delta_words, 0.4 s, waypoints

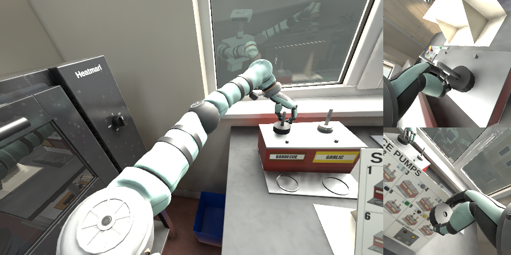R 564 202 31, -1 100 1, 33 0 94, 47, tips 12 9 105, 19 69 105, 6 69 105. L 289 344 478, 0 100 0, -84 0 54, 0, tips 12 -42 100, 18 -55 104, 4 -45 104. Base. Head 54 26. Camera 497, -9 54 84, 99 17 0

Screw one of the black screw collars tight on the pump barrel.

R left 1 up 1 near 1 tipaway 0 close 15t502520497i499490499m500490498 L left 3 near 3 tipaway 0t503494497i501506499m500506497 B500500500
